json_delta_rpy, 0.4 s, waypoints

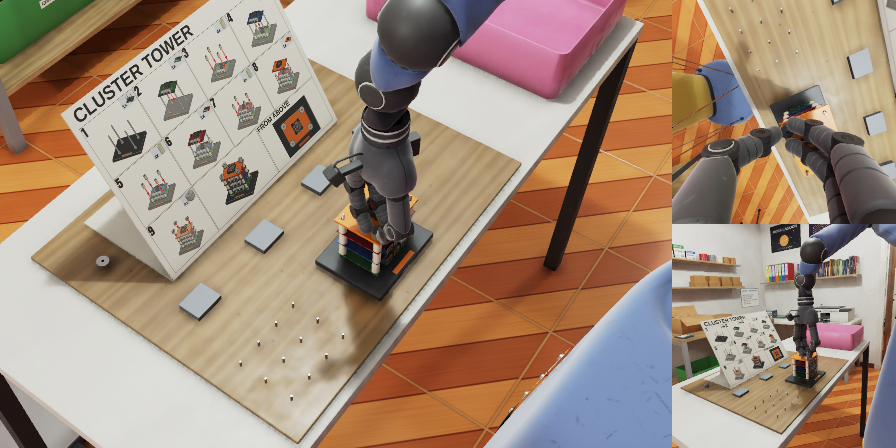R 501 -14 145, -2 1 -100, 99 -13 -2, 4, tips 0 -14 177, 15 13 178, -15 13 178. Camera -79 463 1088, 51 -35 -78, -57 -82 0

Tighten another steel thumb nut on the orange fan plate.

{"arm": {"position": {"x": 0.0, "y": 0.1, "z": -6.0}, "rotation": {"roll": -0.1, "pitch": -0.4, "yaw": 8.8}, "grip": 0.02, "thumb": {"thumb_x": 0.0, "thumb_y": -0.1, "thumb_z": -0.7}, "index": {"index_x": 0.0, "index_y": -0.2, "index_z": 0.4}, "middle": {"middle_x": 0.0, "middle_y": 0.2, "middle_z": 0.0}}}
